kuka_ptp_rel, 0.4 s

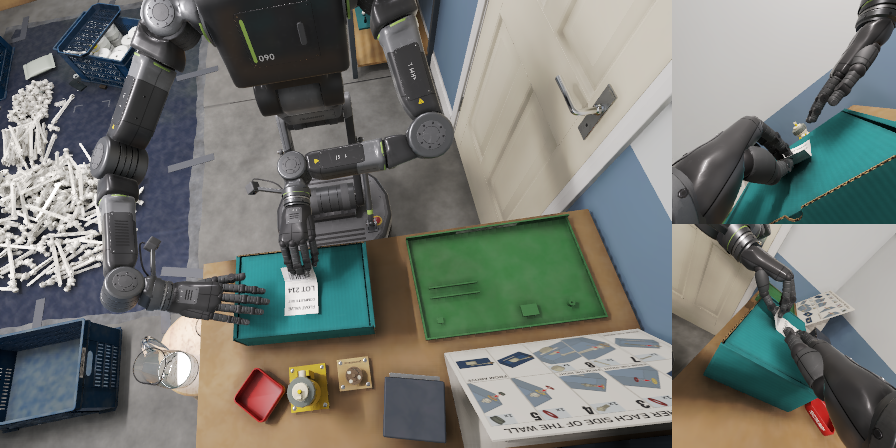R joints 56 36 -48 58 106 -76 -76, 552 -205 946, 3 24 -97, 13 96 25, 30, tips 55 104 74, 27 143 97, 5 153 102, -18 145 98, -39 120 88. L joints 58 14 -94 103 -22 -87 93, 504 -43 975, 67 -4 -75, -74 4 -67, 0, tips 15 -41 124, 21 -52 125, 4 -55 125, -12 -47 121, -28 -51 109. Torso joints 374. Base. Camera 790 110 1776, -43 -6 -90, 10 99 -11

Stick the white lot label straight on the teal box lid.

R: PTP_REL {A1 -0.13, A2 -2.15, A3 -0.77, A4 0.86, A5 -1.83, A6 2.04, A7 1.99}
R: GRIP(29.4)
L: PTP_REL {A1 0.03, A2 0.07, A3 0.04, A4 0.03, A5 0.04, A6 0.06, A7 0.01}
